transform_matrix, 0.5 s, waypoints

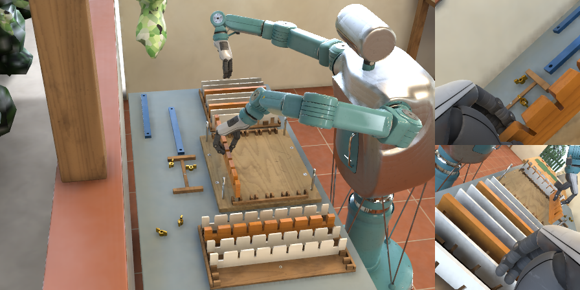R 481 -542 894, 0 0 -100, 0 100 0, 19, tips 15 30 124, 23 63 125, 6 64 126. L 581 7 893, 2 -4 -100, -100 2 -2, 9, tips 16 -35 124, 24 -59 125, 6 -59 125. Base. Camera 885 1473 1933, -15 -81 -56, -99 17 2
right matrix: -1.000 0.000 0.002 0.481 0.000 1.000 -0.002 -0.542 -0.002 -0.002 -1.000 0.894; gripper: 0.019; thumb: 0.015 0.030 0.124; index: 0.023 0.063 0.125; middle: 0.006 0.064 0.126
left matrix: -0.017 -1.000 0.020 0.581 -0.999 0.017 -0.040 0.007 0.040 -0.020 -0.999 0.893; gripper: 0.009; thumb: 0.016 -0.035 0.124; index: 0.024 -0.059 0.125; middle: 0.006 -0.059 0.125
base: 0.000 0.000 0.000

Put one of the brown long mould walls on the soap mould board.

right matrix: -1.000 0.000 0.002 0.481 0.000 1.000 -0.002 -0.541 -0.002 -0.002 -1.000 0.895; index: 0.023 0.064 0.125; middle: 0.006 0.064 0.125
left matrix: -0.020 -1.000 0.021 0.581 -0.999 0.019 -0.039 0.010 0.038 -0.022 -0.999 0.872; gripper: 0.000; thumb: 0.017 -0.053 0.117; index: 0.022 -0.050 0.122; middle: 0.005 -0.050 0.120
